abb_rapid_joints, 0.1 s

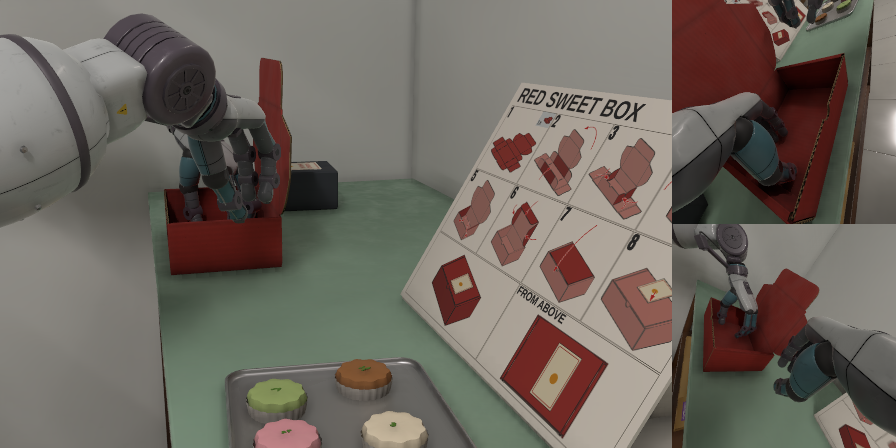R joints 39 26 -28 97 60 -53 -29, 728 -48 126, 24 29 -93, 55 75 37, 22, tips 21 36 153, 30 79 155, 6 79 154. L joints 36 29 -21 88 53 -68 -30, 712 222 23, 0 0 -100, -70 71 0, 52, tips 21 -22 153, 30 -95 154, 6 -93 154. Torso joints 539. Base. Camera 616 -917 318, 25 94 -25, 97 -25 0
T_ROB_R: MoveAbsJ [39.1,25.9,-28.3,96.8,59.7,-52.6,-28.8], vmax, fine, tool0;
T_ROB_R: g_MoveTo 22.4;
T_ROB_R: Set_thumb [21.5,36.3,153.5];
T_ROB_R: Set_index [29.7,79.2,155.0];
T_ROB_R: Set_middle [5.7,79.0,154.3];
T_ROB_L: MoveAbsJ [36.4,29.5,-21.2,88.3,52.8,-67.7,-29.7], vmax, fine, tool0;
T_ROB_L: g_MoveTo 52.0;
T_ROB_L: Set_thumb [21.2,-21.8,153.0];
T_ROB_L: Set_index [29.9,-95.4,154.2];
T_ROB_L: Set_middle [5.5,-92.9,154.2];
Set_torso [538.8];
Set_base [0.0,0.0,0.0];

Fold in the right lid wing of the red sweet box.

T_ROB_R: MoveAbsJ [38.8,24.2,-26.7,94.3,56.5,-48.7,-26.5], vmax, fine, tool0;
T_ROB_R: g_MoveTo 22.0;
T_ROB_R: Set_middle [5.7,79.4,154.3];
T_ROB_L: MoveAbsJ [36.2,29.2,-21.5,87.2,52.7,-67.0,-30.5], vmax, fine, tool0;
T_ROB_L: g_MoveTo 48.6;
T_ROB_L: Set_thumb [21.3,-24.6,153.0];
T_ROB_L: Set_index [30.0,-92.8,154.4];
T_ROB_L: Set_middle [5.5,-93.8,154.7];
Set_torso [537.9];
